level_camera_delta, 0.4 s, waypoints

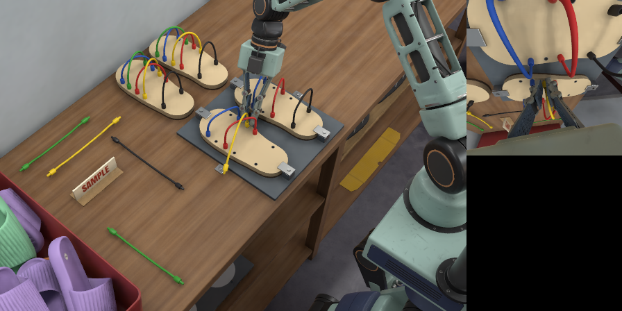R 46 1131 967, -17 89 -43, 92 -1 -38, 10. Base. Camera 1191, 0 80 60, 100 0 0

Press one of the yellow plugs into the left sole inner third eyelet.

R501511499500500500490 B500500500
